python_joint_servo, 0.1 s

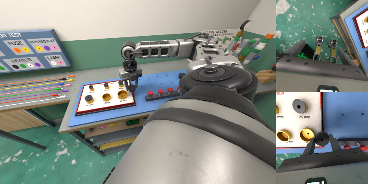R joints 65 81 -70 117 -96 87 -115, 356 -362 848, 0 0 -100, -49 -87 0, 46. L joints 116 40 -86 111 116 -102 74, 360 136 1057, 0 0 -100, 0 -100 0, 110. Torso joints 340. Base. Head -53 46. Camera 88 -65 1214, 42 -56 -72, -80 -60 0
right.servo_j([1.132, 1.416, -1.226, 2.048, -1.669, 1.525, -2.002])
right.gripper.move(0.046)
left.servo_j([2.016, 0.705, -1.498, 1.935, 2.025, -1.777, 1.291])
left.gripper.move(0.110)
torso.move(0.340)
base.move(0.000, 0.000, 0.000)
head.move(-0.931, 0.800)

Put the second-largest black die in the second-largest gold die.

right.servo_j([1.241, 1.247, -1.294, 1.983, -1.679, 1.578, -1.904])
right.gripper.move(0.036)
left.servo_j([2.018, 0.705, -1.497, 1.933, 2.026, -1.778, 1.290])
torso.move(0.339)
head.move(-0.929, 0.800)
